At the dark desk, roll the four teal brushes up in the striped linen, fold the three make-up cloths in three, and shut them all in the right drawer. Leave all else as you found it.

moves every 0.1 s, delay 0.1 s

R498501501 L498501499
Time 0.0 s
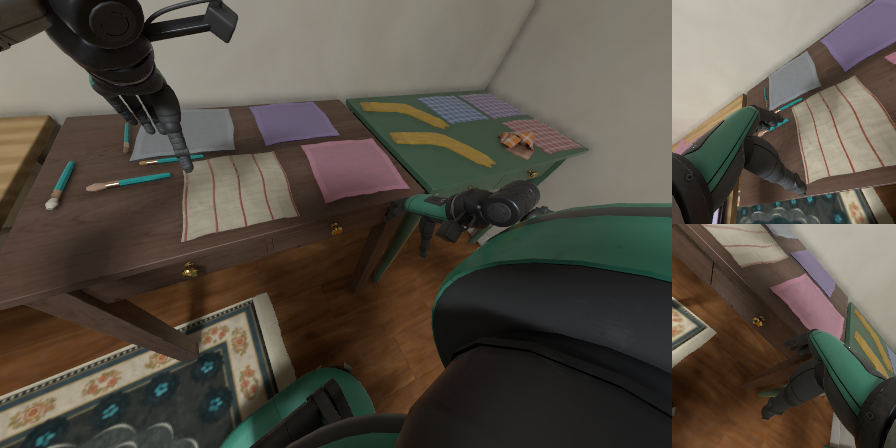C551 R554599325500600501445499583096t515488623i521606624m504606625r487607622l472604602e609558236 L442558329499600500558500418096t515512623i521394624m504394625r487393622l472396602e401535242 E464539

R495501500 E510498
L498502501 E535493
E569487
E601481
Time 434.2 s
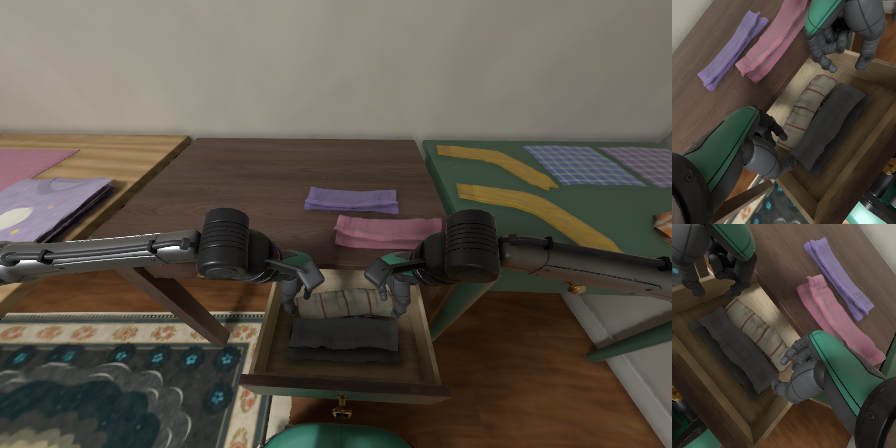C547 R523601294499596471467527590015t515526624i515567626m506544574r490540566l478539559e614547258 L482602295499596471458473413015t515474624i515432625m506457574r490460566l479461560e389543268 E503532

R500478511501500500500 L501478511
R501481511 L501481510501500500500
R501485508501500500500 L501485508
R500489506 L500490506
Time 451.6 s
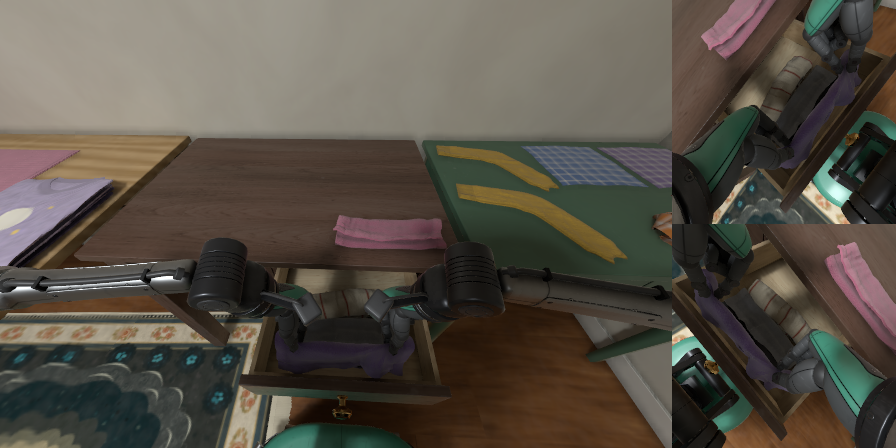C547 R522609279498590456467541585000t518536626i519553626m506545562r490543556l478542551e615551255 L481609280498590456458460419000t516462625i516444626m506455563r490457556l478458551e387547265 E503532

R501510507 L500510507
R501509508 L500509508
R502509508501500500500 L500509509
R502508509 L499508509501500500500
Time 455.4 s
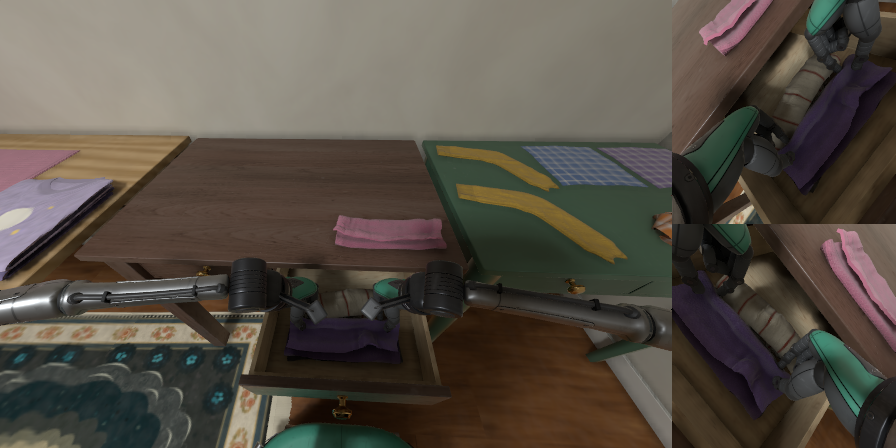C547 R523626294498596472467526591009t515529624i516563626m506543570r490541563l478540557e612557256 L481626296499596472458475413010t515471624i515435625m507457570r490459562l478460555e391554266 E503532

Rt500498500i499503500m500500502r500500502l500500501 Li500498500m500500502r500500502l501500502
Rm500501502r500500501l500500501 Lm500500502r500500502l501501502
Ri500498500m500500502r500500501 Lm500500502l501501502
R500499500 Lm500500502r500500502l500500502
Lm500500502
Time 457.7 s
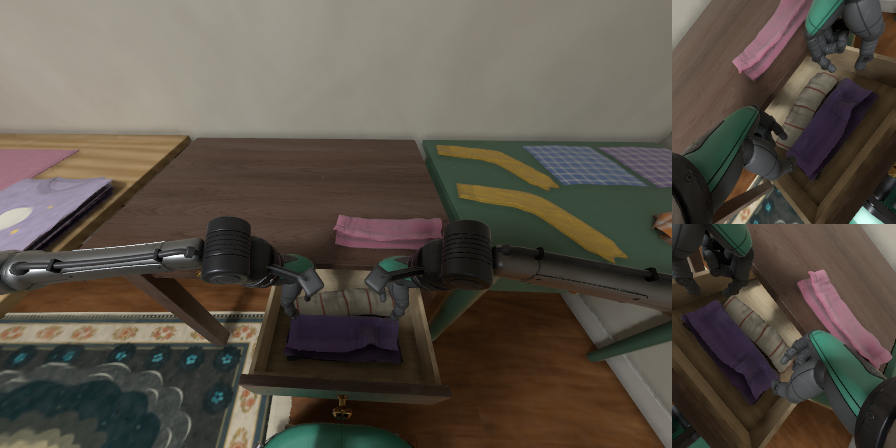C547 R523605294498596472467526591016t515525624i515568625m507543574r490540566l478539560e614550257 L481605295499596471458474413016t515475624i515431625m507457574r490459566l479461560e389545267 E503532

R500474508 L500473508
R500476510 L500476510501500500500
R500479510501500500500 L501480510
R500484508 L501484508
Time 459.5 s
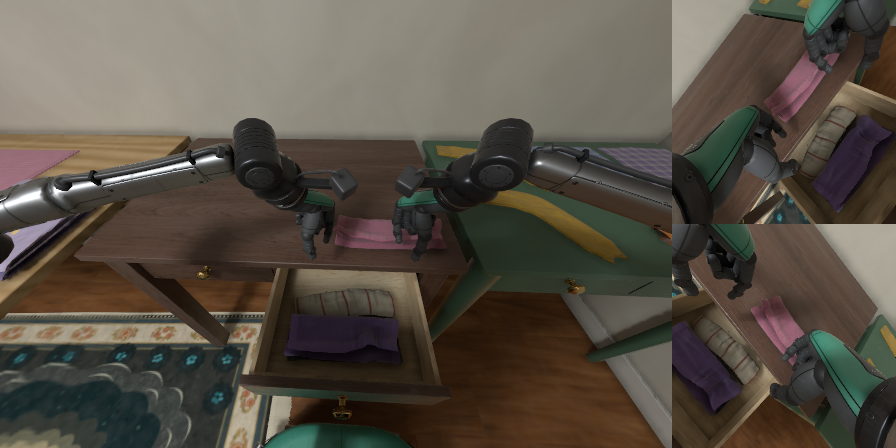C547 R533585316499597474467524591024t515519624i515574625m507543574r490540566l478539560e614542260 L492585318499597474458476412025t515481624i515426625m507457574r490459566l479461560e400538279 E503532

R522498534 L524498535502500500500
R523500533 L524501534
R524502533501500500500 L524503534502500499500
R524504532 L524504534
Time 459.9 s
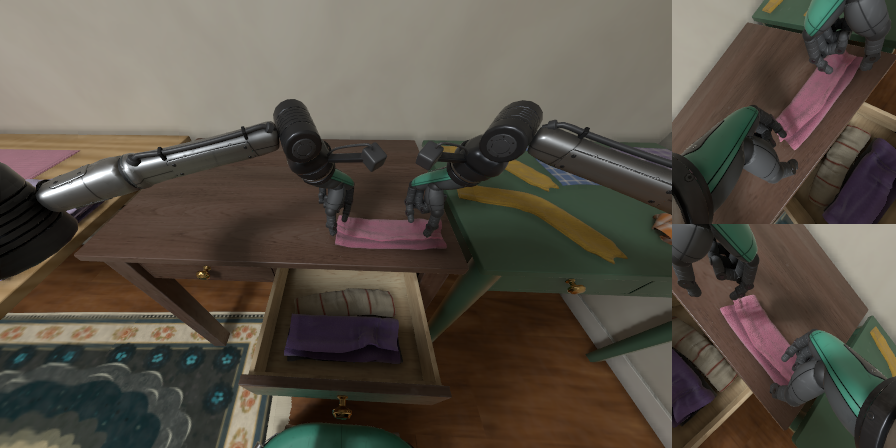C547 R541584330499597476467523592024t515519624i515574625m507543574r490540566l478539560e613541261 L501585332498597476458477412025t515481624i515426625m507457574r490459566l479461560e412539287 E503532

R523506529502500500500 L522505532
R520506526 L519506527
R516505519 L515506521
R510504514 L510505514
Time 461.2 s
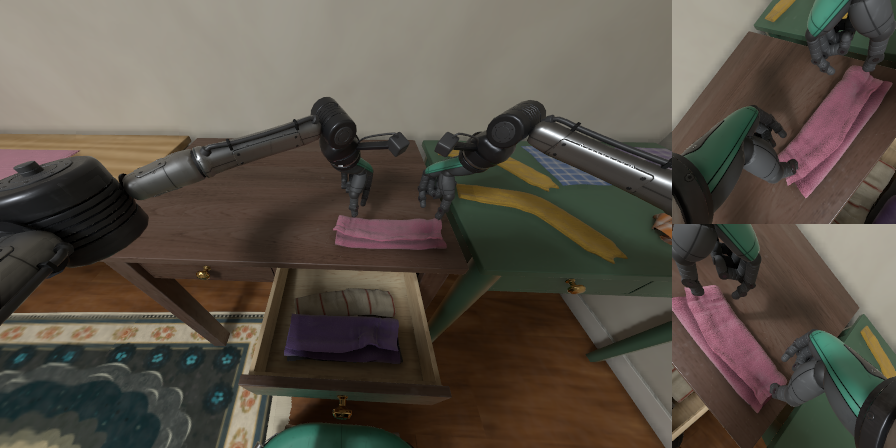C547 R552589344499598478467521592024t515519624i515574625m507543574r490540566l478539560e611543264 L512589348499598478458479412025t515481624i515426625m507457574r490459566l479461560e429541293 E503532

R494512506502500500500 L499512508502500500500
R495514506 L500513508
R496515504502500500500 L500515505502500500500
R497515502 L501515503
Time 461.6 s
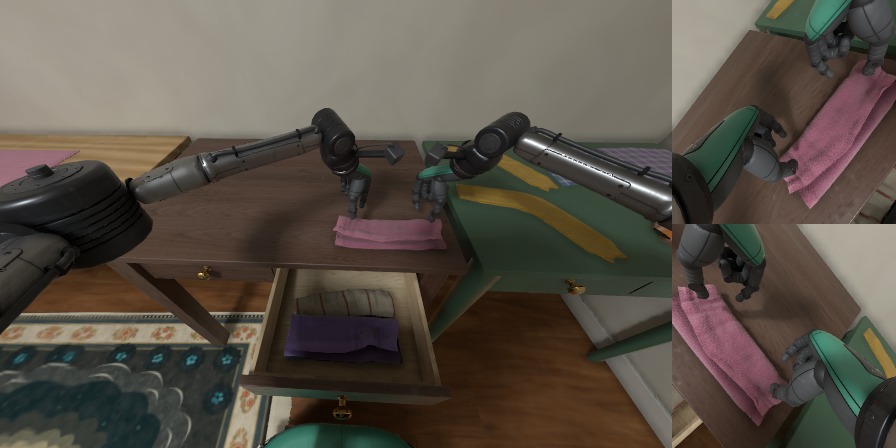C547 R549593347499598480467519592024t515519624i515574625m507543574r490540566l478539560e609545265 L512594351499598480458481411025t515481624i515426625m507457574r490459566l479461560e430542293 E503532

R499515500 L500515501
R500514500e500501500 L500513500501500499500
R501512500 L500511499
R500508500 L500509499
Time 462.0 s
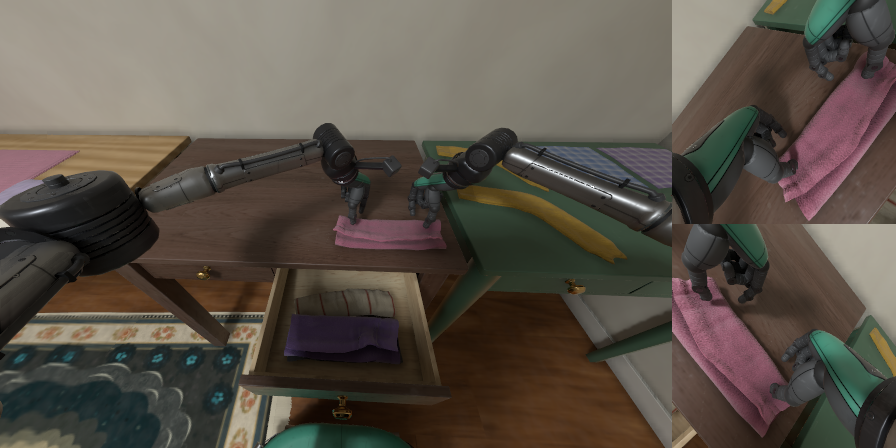C547 R548600347499598481467518593024t515519624i515574625m507543574r490540566l478539560e608547265 L512600352499598481458482411025t515481624i515426625m507457574r490459566l479461560e430545292 E503532

R500505500 L500505500
L500502500
hold
hold
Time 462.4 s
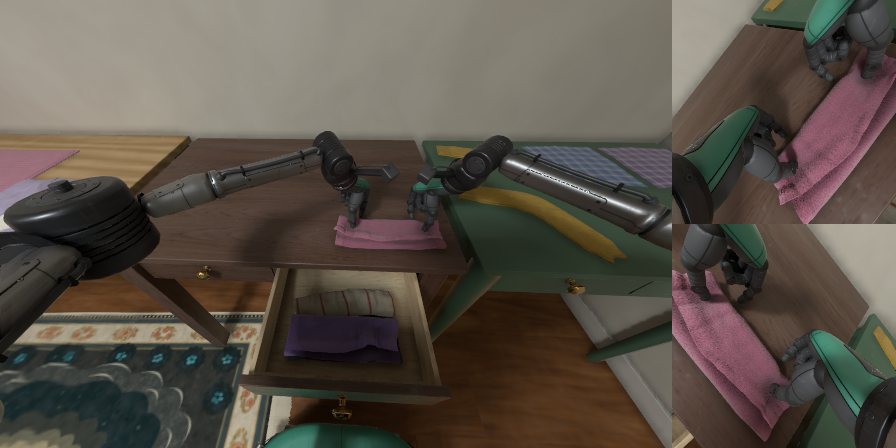C547 R549602348499598481467518593025t515519624i515574625m507543574r490540566l478539560e608547266 L512602352499598481458483411025t515481624i515426625m507457574r490459566l479461560e430546292 E503532

R500500498t500506500i500495500 L499500499t500495500i500505500
R501500497 L499500497
R502500496t500506500i500495500 L498500497i500505500
R501500497t500505500i500495500 L498500497t500496500i500505500
R501500497t500505500i500495500 L498500497t500497500i499505500
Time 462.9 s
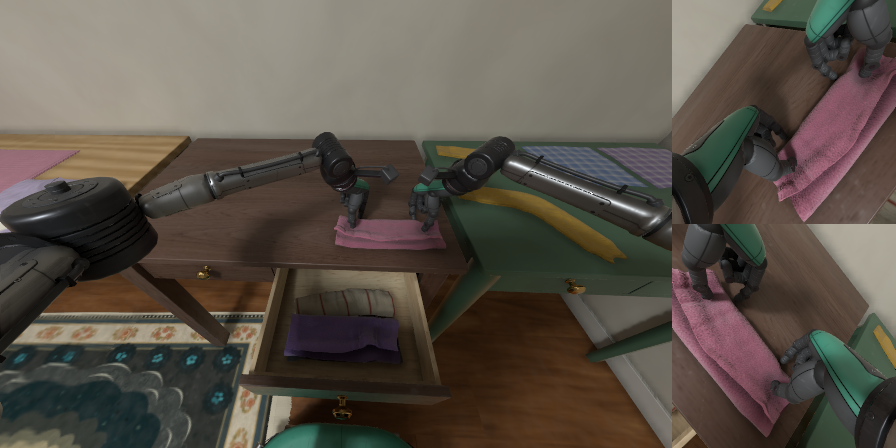C547 R549602346499598481467518593017t515524625i515569625m507543574r490540566l478539560e609547265 L511602351499598481458483411018t515477624i515431625m507457574r490459566l479461560e429546292 E503532

R501500497t500505500i500495500 L499500497t500497500i500505500
R501500497t500505500i500495500 L499500497t500497500i500505500
R501501497t499505500i500495500 L499500496t500497500i501506500
R501501497t499505500i500494500 L498501496t500497501i501506500
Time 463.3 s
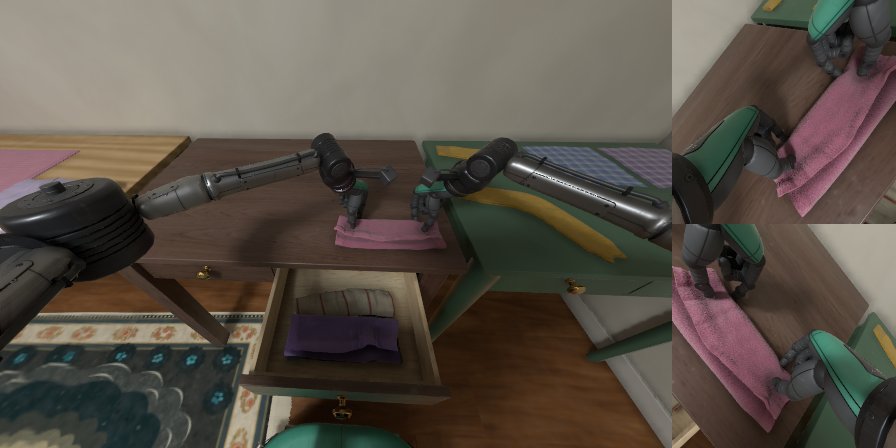C547 R549602345499598481467518593009t515529625i515564626m507543574r490540566l478539560e610547264 L511602350499598481458483411011t515472624i515437626m507457574r490459566l479461560e428546292 E503532

R501501497t500506500i501494500 L498501497t500497501i501506500
R501501497t500506500i501494500 L498501497t500496500i501506500
R501501497t500507499i501493499 Lt500495500i501507500
R501501497t500508499i501492499 L499501498t500494500i501508499
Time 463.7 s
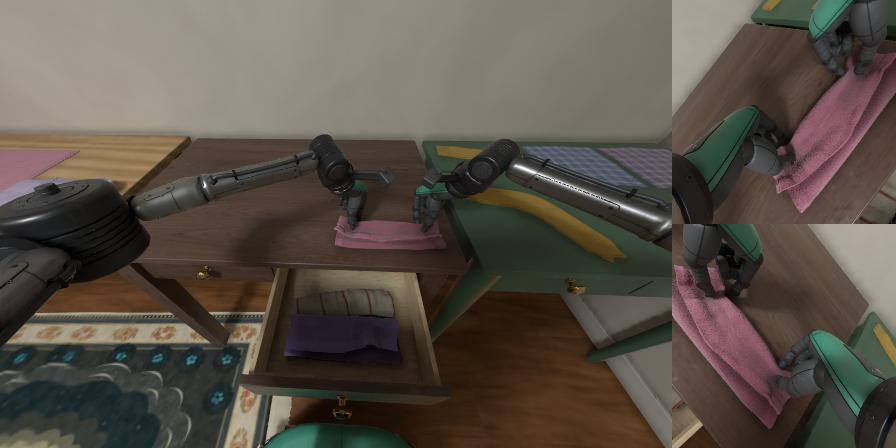C547 R550602344499598481467517593003t515533625i516560627m507543574r490540566l478539560e611547263 L510602348500598482458483411005t515469625i516442627m507457574r490459566l479461560e427547292 E503532

R501501498500500499500t500505499i501495499 Li501509498
Rt500508497i501491497r500500499l501500499 Lt499492499i500505498
Rt500513496i502485495m500500497r500500497l501500498 Lt499491499
Rt500516495i502483494l501500497 Lt499494499i500505499
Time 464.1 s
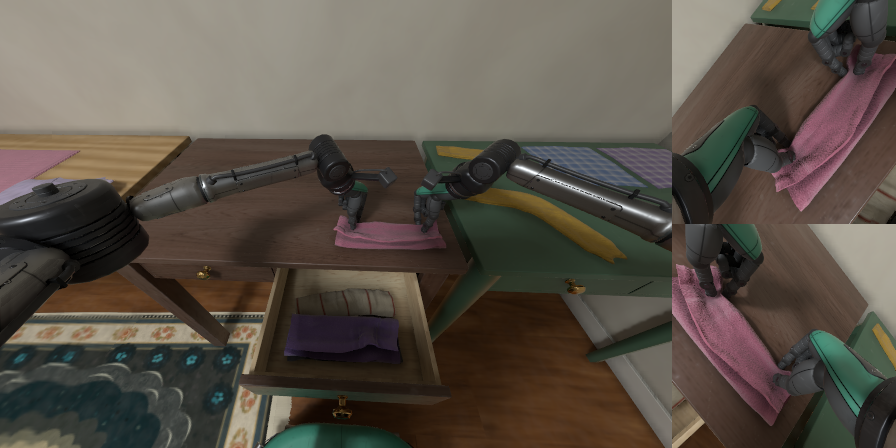C547 R550602344499598481467518593000t516535625i516558626m507543574r490540566l479539559e611547263 L510602348500598481458483411000t515467626i516445626m507457574r490459566l479461560e427547292 E503532

Rm500500497r500500497 Lt500491497i501510497m500499499r500500499l500500499
Rm500500497r500500497l501500497 Lt501486495i503516495m500500497r500500497l501500497
Rm500500497r500500497 Lt501484494i503516494
Rm500500497r500500497l500500498 Lt501484495m500500497r500500497l501499497
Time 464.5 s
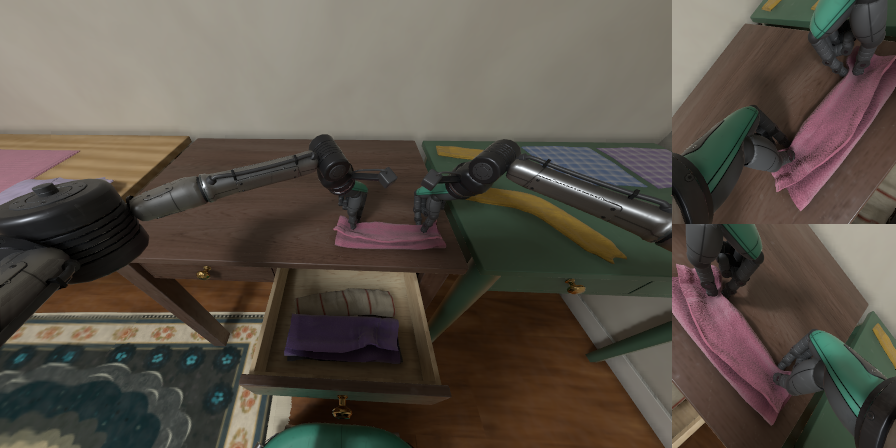C547 R550602344499598481467518593000t516536625i516557626m507543569r490540562l479539556e611547263 L510602348500598481458483411000t515465625i517447626m507457572r490459564l479461558e427546292 E503532

Rm500500497r500501497l500500498 Lm500500497r500500497l501500497
Rm500500497l500500498 Lm500500497
Rm500500497r500501497l500501498 Lm500500497r500500497l500500498
Rm500500497l500501498 Lm500500497l500500498
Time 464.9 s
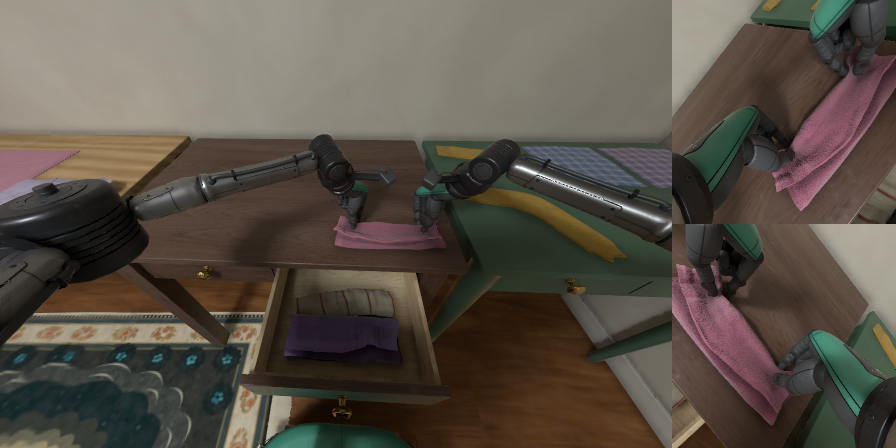C547 R550602344499598481467518593000t516536625i516557626m507544566r490541559l479540553e611547263 L510602348500598481458483411000t516465625i517448626m507457568r491459561l480461555e427546292 E503532

R501500500m500501498r500501498 L499500500m500500497r499500497l500500498
R501498500499500500500l500501499 L499498500499500501500m500500497l500499498
R501495500498500500500m500501499r500501499 L499495500498500501500r500499498
R501491500497500500500r499501499l500501499 L499492500497500500500m500499498
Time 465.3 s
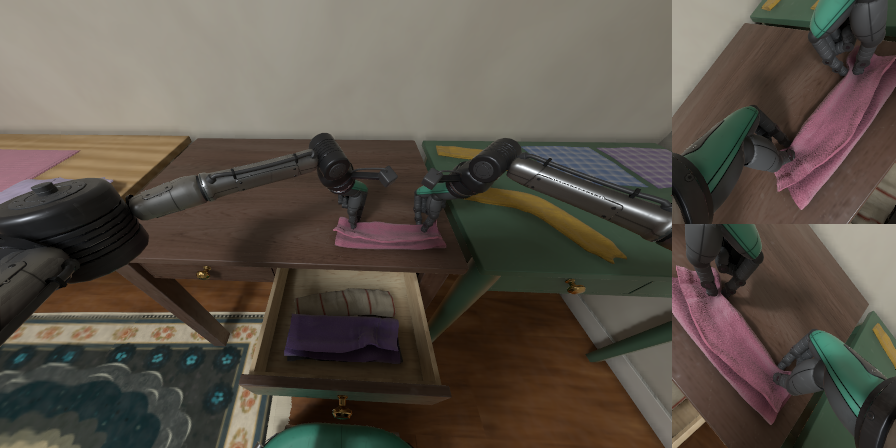C547 R550601344499598480467518593000t516536625i516557626m507544563r490542556l478541551e611547263 L510601348499598480458482411000t516465625i517448626m507457565r490460558l479460552e427546291 E503532

R501489499497500500500 L499489499497500500500l500499499e500493501
R501487498497500501500 L498487498497500500500m500499499r499499499e501491502
R501487497497500501500r500501500 L498487498497500501500l500499499
R501487497496500500500 L498488498496500501500r499499499
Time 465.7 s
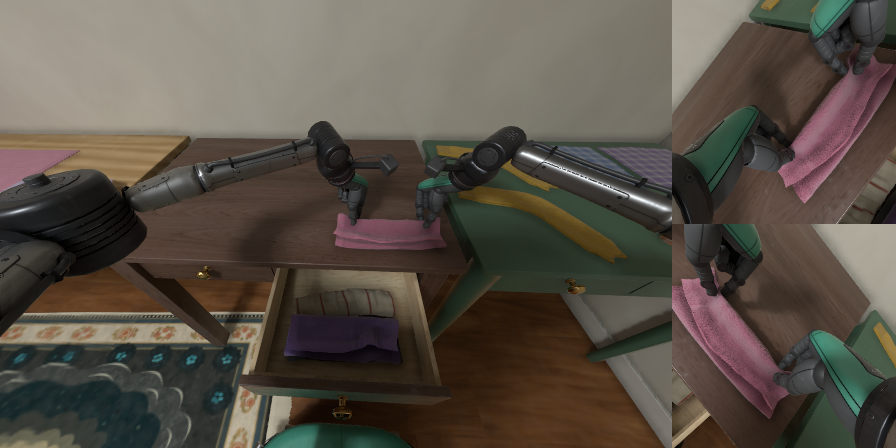C547 R550597343498597476467522592000t516536625i516557626m507545563r490542556l478542551e610546264 L510597347499597476458478412000t516465625i517448626m507456563r490458557l478459551e427544292 E503532

R500488496496500500500 L499488497496500500500r500499499
R500487496496500500500 L499488496496500500500
R501488495497500500500 L499488495496500500500
R501489495497500500500 L499489495497500501500
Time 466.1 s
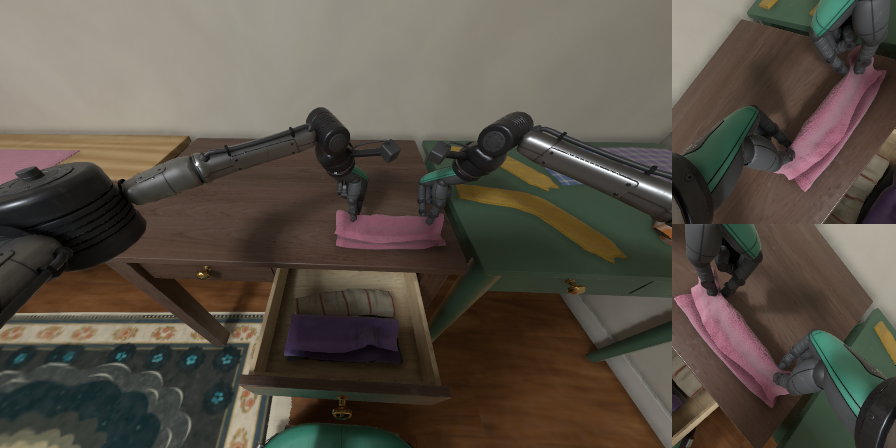C547 R550592341498596471467527590000t516536625i516557626m507545563r490543556l478542551e610544264 L510592345499596471458473413000t516465625i517448626m507455563r490457556l478458551e428542292 E503532

R501492495497500500500 L499491496497500500500
R501494497 L499494497
R501496498498500500500 L499496498499500500500
R501498499499500500500
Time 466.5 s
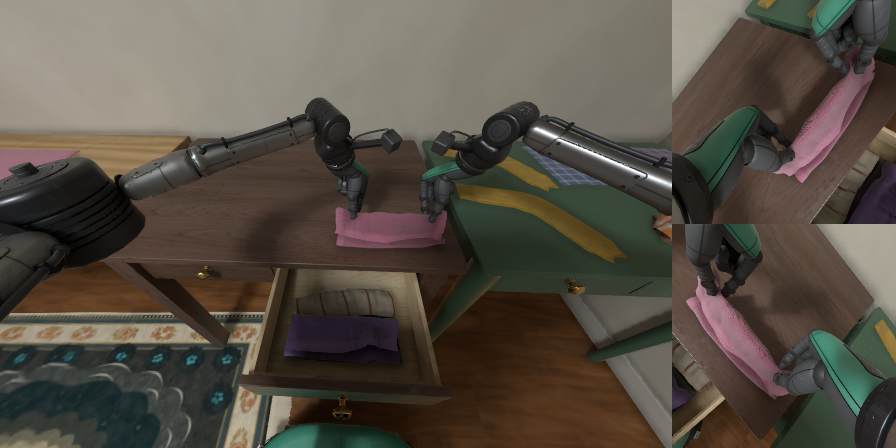C547 R550589340498595468467529590000t516536625i516557626m507545563r490543556l478542551e610543265 L509589344499595468458470414000t516465625i517448626m507455563r490457556l478458551e428541292 E503532

hold
hold
hold
R501496498 L499497498499500500500
R501492496499500500500 L499493495
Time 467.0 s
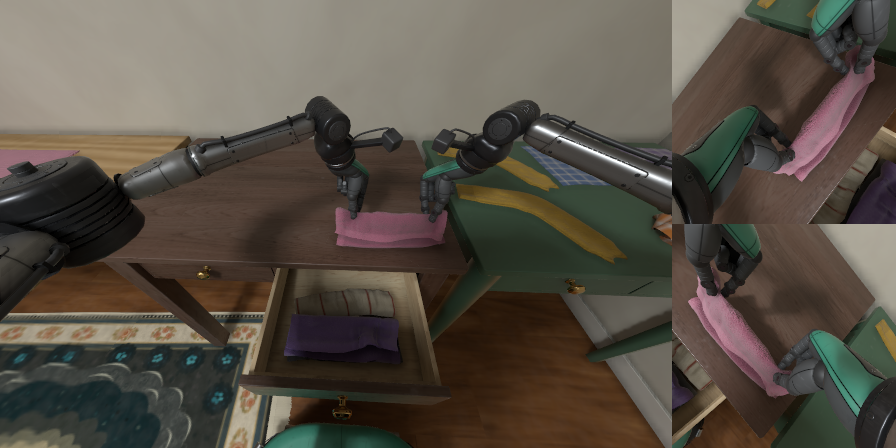C547 R550589339498595467467530589000t516536625i516557626m507545563r490543556l478542551e610543265 L510589344499595468458470414000t516465625i517448626m507455563r490457556l478458551e428540292 E503532

R500486494498500500500 L498488492498500501500
R500483493497500500500 L498485490497500501500
R499480491497500500500 L497482489497500500500
R498480489497500500500 L497480488497500500500
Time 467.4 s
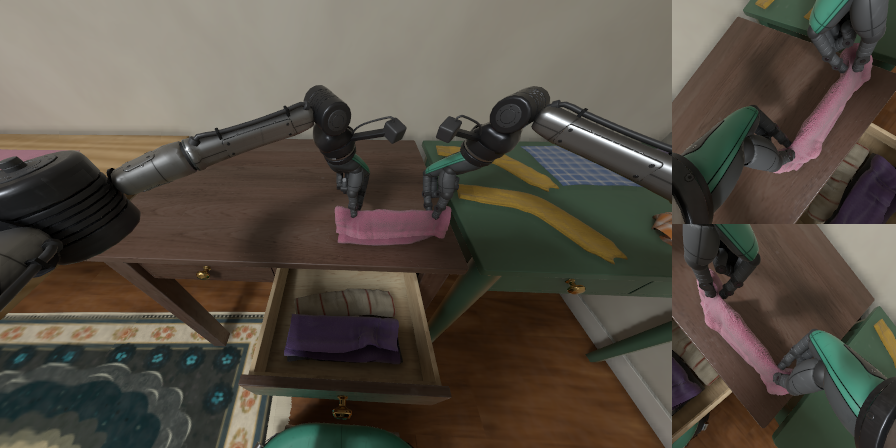C547 R550583337498594465467533588000t516536625i516556626m507545563r490543556l478542551e610541265 L509584340498593465458467415000t516465625i517448626m507455563r490457556l478458551e427539293 E503532

R497482488497500500500 L495481488497500500500
R495485487497500500500 L493485487497500501500
R491489486e501493499 L489489486e487493497
R487492486498500500500 L485492486498500500500
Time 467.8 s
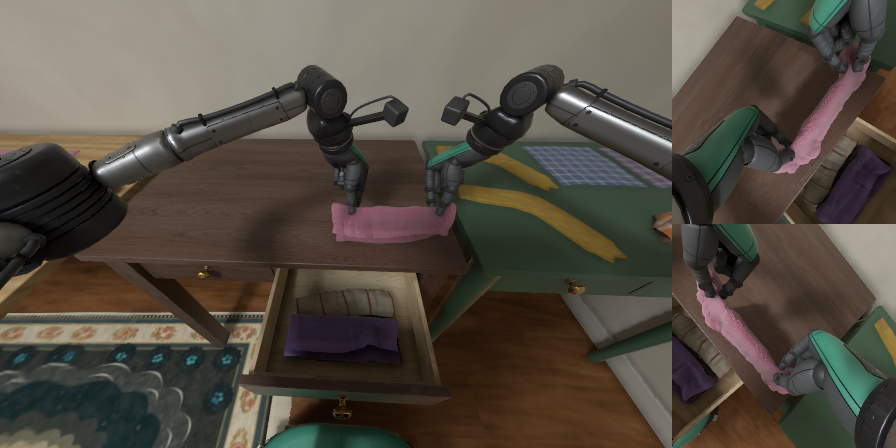C547 R548577332498592461467536587000t516536625i516556626m507545563r490543556l478542551e611539265 L507578335498592461459464416000t516465625i517448626m507455563r490457556l478458551e425537292 E503532

R483494485 L482494485
R481496484 L480496484
R482497484499500500500 L481497484
R483498483 L482499484499500501500
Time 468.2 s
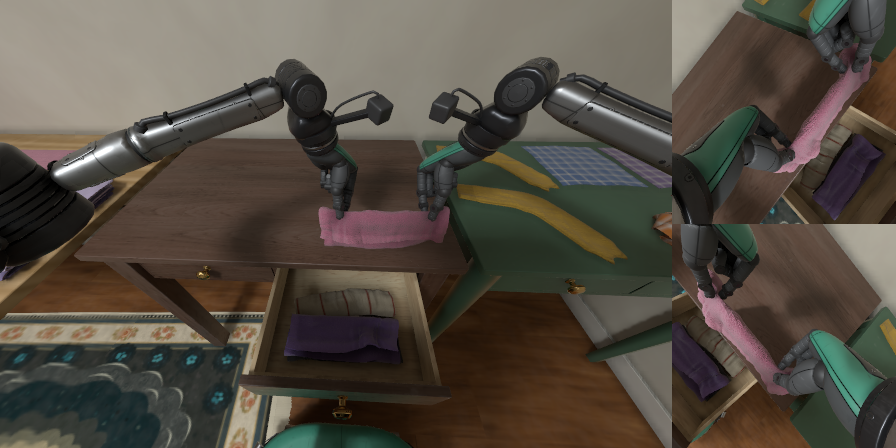C547 R541575326498592460467537587000t516536625i516556626m507545563r490543556l478542551e611538265 L501575329499592460458463417000t516465625i517448626m507455563r490457556l478458551e417536289 E503532

R484500483499500500500 L483500483
R485501482 L483501482
R485501482499500500500 L483501482499501500500
R485501481 L484501481
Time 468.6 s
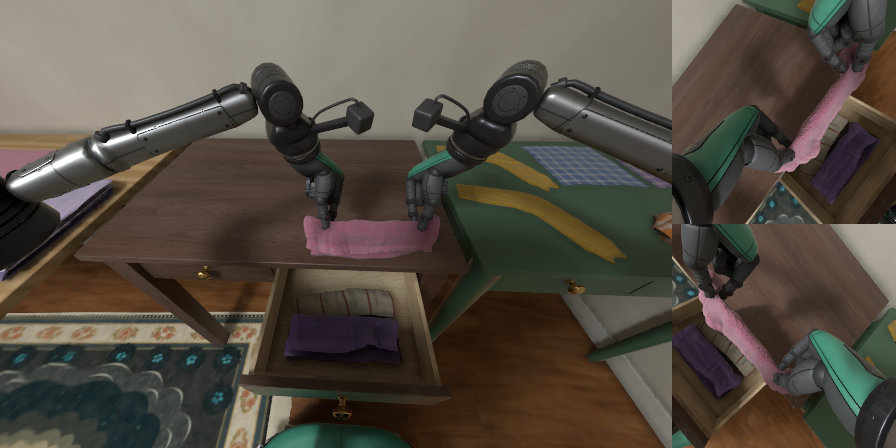C547 R535575319498591459467538586000t516536625i516556626m507545563r490543556l478542551e610538265 L494576322498591460459462417000t516465625i517448626m507455563r490457556l478458551e410536286 E503532

R485502481499500500500 L485502481499500500500
R486503481 L485502481e482498488
R488503481499500500500 L487503481
R489504480 L488503481
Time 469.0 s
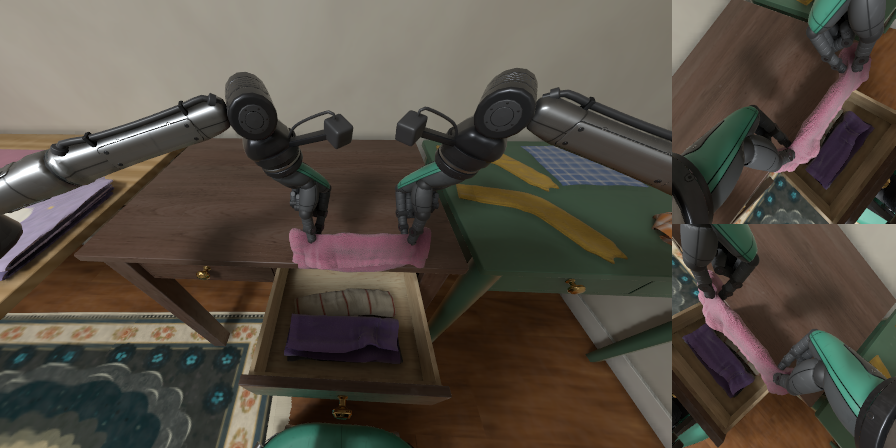C547 R529575312498591459467538586000t516536625i516556626m507545563r490543556l478542551e610539265 L488576315498591459459462417000t516465625i517448626m507455563r490457556l478458551e402537281 E503532

R491504480499500500500e502498498 L490504480499500500500
R492504480 L491504480
R494505480499500500500 L493505480
R494508479 L494507480499501501500
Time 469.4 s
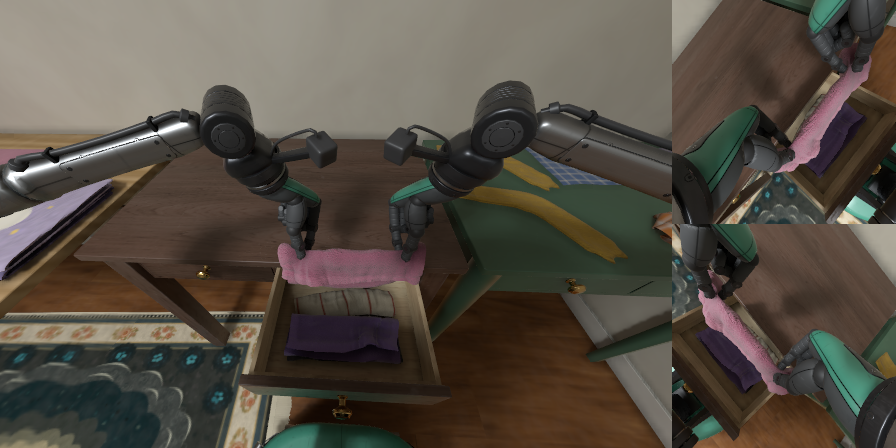C547 R526577304498591458467539586000t516536625i516556626m507545563r490543556l478542551e611538264 L485578307499591458459461418000t516465625i517448626m507455563r490457556l478458551e397537277 E503532

R495510479 L494509479
R496511478499500500500 L495511478
R496512479 L495512479499500500500
R496514479 L496513480
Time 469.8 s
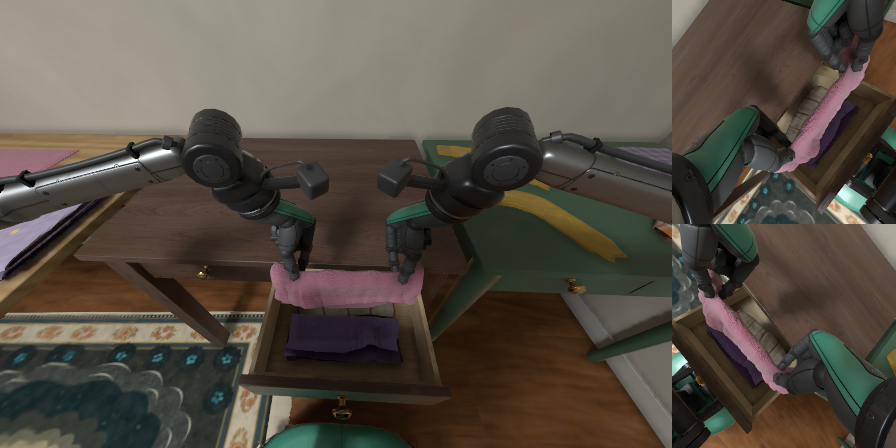C547 R524581295498590457467540585000t516536625i516556626m507545563r490543556l478542551e612540263 L483581298498590457458460418000t516465625i517448626m507455563r490457556l478458551e393538273 E503532

R497515481 L497514481
R498515483499500500500 L497515483
R499516485 L498516484
R499518486 L498517486
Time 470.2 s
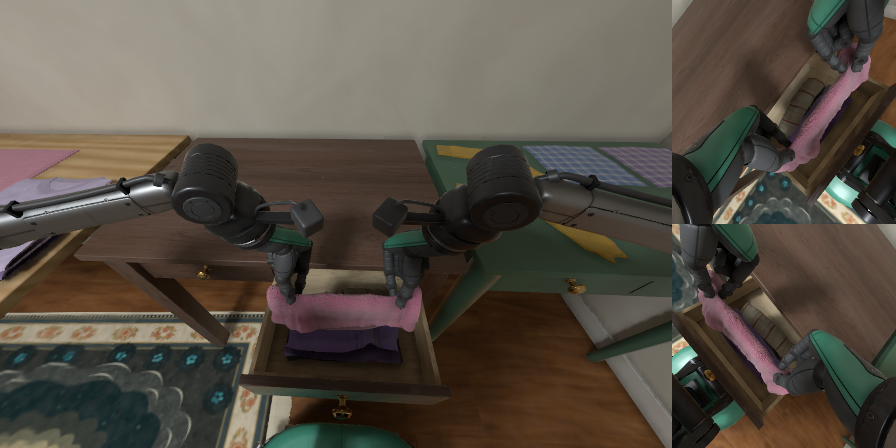C547 R523586288497590456467540585000t516536625i516556626m507545563r490543556l478542551e613542261 L482587291498590457458460418000t516465625i517448626m507455563r490457556l478458551e390540270 E503532

R499520486 L498519487e495503494
R499521488 L499521488
R500522490500500499500 L499521490
R500522492e501504497 L499521492
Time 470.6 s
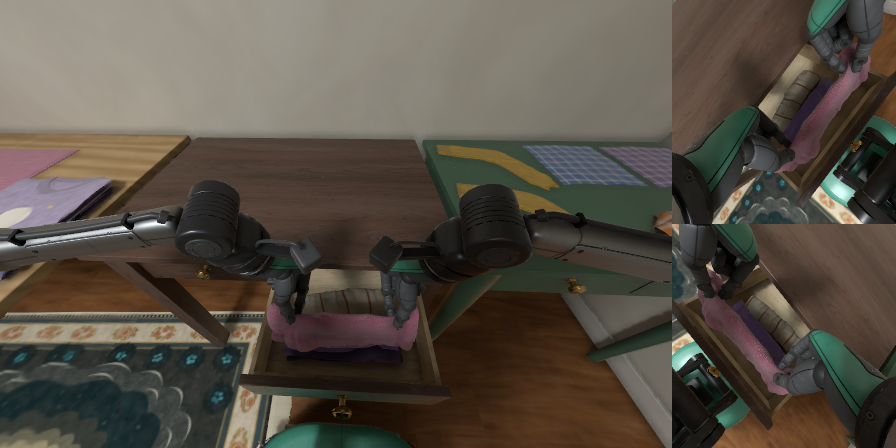C547 R522594283497590456467540585000t516536625i516556626m507545563r490543556l478542551e614545259 L481595286498590457459460418000t516465625i517448626m507455563r490457556l478458551e389542267 E503532

R500520493 L499520494
R501517495 L499518496
R501514497 L500514497
R501511498 L500510499
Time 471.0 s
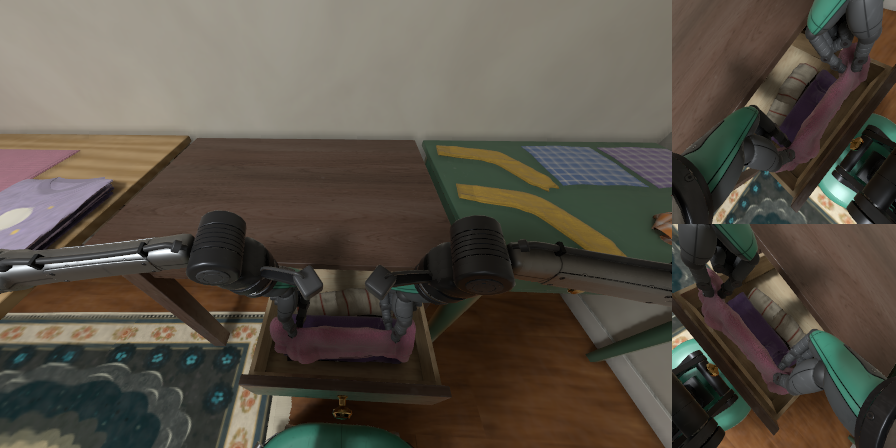C547 R522602281498590456467541585000t516536625i516556626m507545563r490543556l478542551e615547258 L481603284498590456458460419000t516465625i517448626m507455563r490457556l478458551e388545266 E503532

hold
L499502500
hold
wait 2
R501503499 L500502498
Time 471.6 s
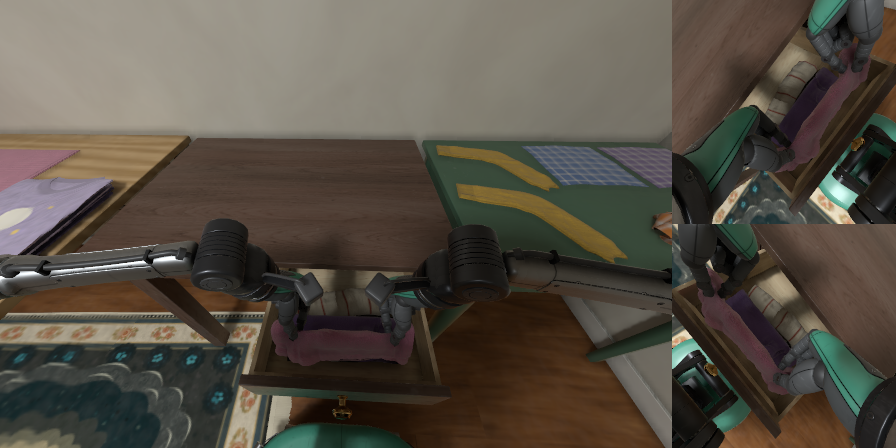C547 R522604281498590456467541585000t516536625i516556626m507545563r490543556l478542551e615548257 L481605284498590457458460419000t516465625i517448626m507455563r490457556l478458551e388546266 E503532

R501505498 L500505497
R501508497 L500508496
R501510497 L500509497
R501511498 L500510498
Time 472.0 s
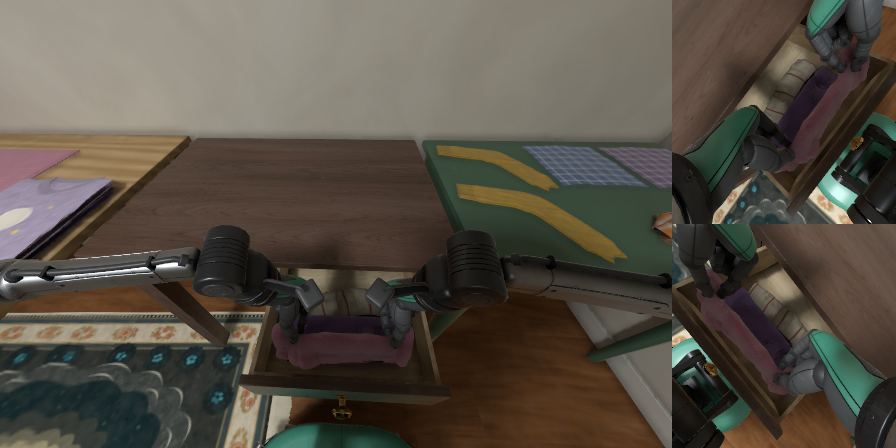C547 R522606280498590456467541585000t516536625i516556626m507545563r490543556l478542551e615549257 L481607283498590457458460418000t516465625i517448626m507455563r490457556l478458551e388547266 E503532

R501510500 L500509500
R502508504 L500508503
R502507507501500500500 L500507507
R501507510 L500507510501500500500
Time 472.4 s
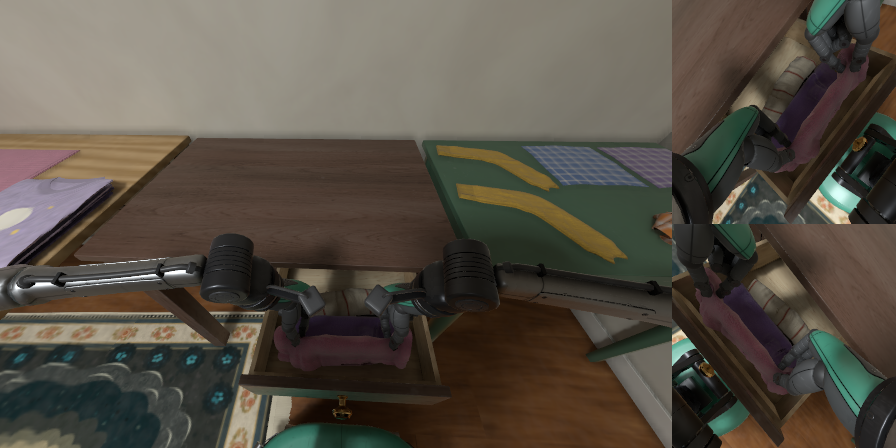C547 R522610281498590456467540585000t516536625i516556626m507545563r490543556l478542551e615551256 L481610283498590457458460418000t516465625i517448626m507455563r490457556l478458551e389549266 E503532

R501507511501500500500 L500506512
R501506511502500500500 L500506512502500500500
R502506511502500499500 L500506511
R502507510503500499500 L500507510503500500500
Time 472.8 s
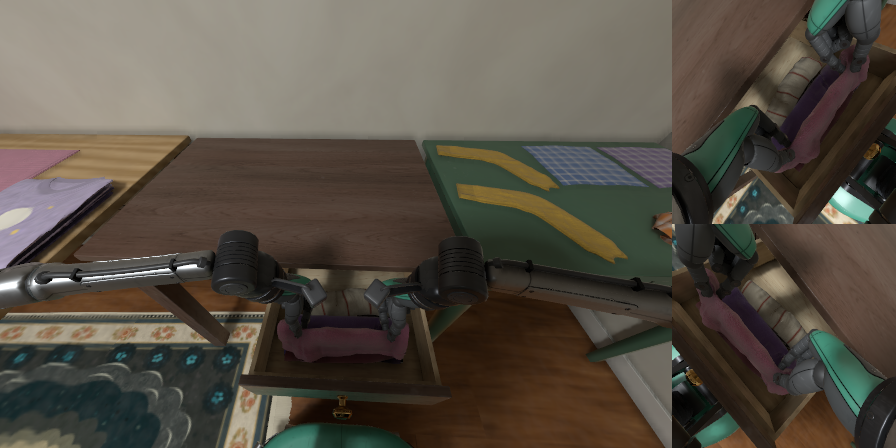C547 R522612285497591458467539586000t516536625i516556626m507545563r490543556l478542551e614552257 L482613288498591458459461418000t516465625i517448626m507455563r490457556l478458551e390550266 E503532

R502508509503499500500 L500507510504500499500
R501508508504499500500 L500508509504500499500
R501508508504500500500 L500508508504500500500
R501509508504500499500 L500508508504500500500
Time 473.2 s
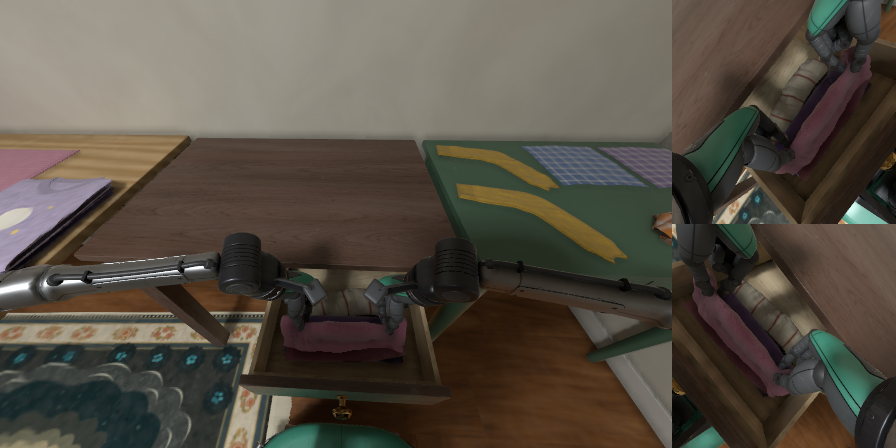C547 R523615289498593462466535587000t516536625i516556626m507545563r490543556l478542551e613553257 L482616292498592462458465416000t516465625i517448626m507455563r490457556l478458551e390551267 E503532

R502509507504500499500 L500509507504500500500
R502508506504500500500 L499509507504500500500
R502508505504500500500 L499508505504500500500
R501507503 L500506504
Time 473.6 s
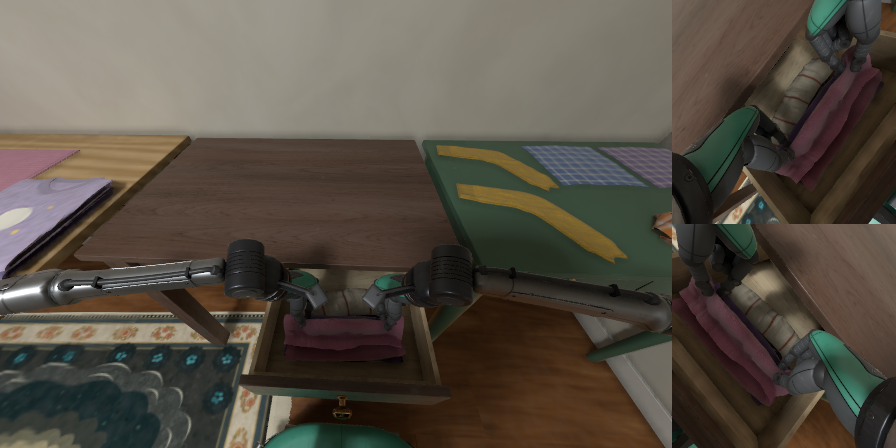C547 R523619292498594467467531589000t516536625i516556626m507545563r490543556l478542551e613554257 L482620295498594467458469415000t516465625i517448626m507455563r490457556l478458551e391552267 E503532

R501505502502500499500t500514495 L500504502502500500500
hold
L499501500
hold
